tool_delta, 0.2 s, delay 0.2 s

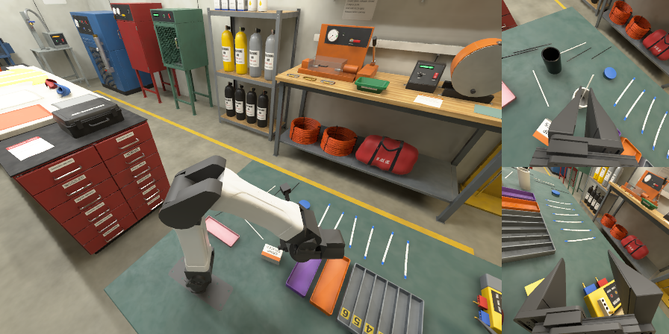R 549 542 145, -28 30 91, 73 -56 40, 75. L 116 526 413, 2 63 78, 100 -6 2, 14. Camera 656, 0 64 77, 100 0 0

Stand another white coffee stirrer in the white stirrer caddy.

L513471469503474483510
